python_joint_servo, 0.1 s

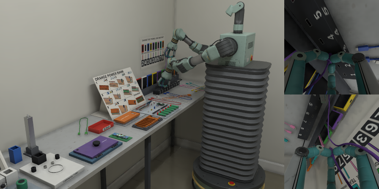R joints 68 21 -35 79 89 -135 78, 680 -223 278, 42 0 -91, 91 2 42, 7, tips 0 -9 131, 11 5 133, -12 6 132. L joints 62 -11 -67 45 59 -89 80, 647 -76 44, 37 1 -93, -93 -1 -37, 9, tips 0 5 132, 14 -8 134, -14 -8 133. Torso joints 386. Base. Camera -467 1975 679, 52 -80 -29, -84 -54 0
right.servo_j([1.185, 0.371, -0.603, 1.387, 1.557, -2.356, 1.354])
right.gripper.move(0.007)
right.move_thumb(0.000, -0.009, 0.131)
right.move_index(0.011, 0.005, 0.133)
right.move_middle(-0.012, 0.006, 0.132)
left.servo_j([1.079, -0.190, -1.165, 0.780, 1.031, -1.561, 1.396])
left.gripper.move(0.009)
left.move_thumb(0.000, 0.005, 0.132)
left.move_index(0.014, -0.008, 0.134)
left.move_middle(-0.014, -0.008, 0.133)
torso.move(0.386)
base.move(0.000, 0.000, 0.000)

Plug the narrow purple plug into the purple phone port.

right.move_thumb(0.000, 0.006, 0.118)
right.move_index(-0.013, -0.008, 0.109)
right.move_middle(0.012, -0.007, 0.110)
left.servo_j([1.078, -0.190, -1.164, 0.788, 1.032, -1.567, 1.401])
left.gripper.move(0.000)
left.move_thumb(0.000, 0.001, 0.128)
left.move_index(0.007, -0.004, 0.129)
left.move_middle(-0.006, -0.004, 0.128)
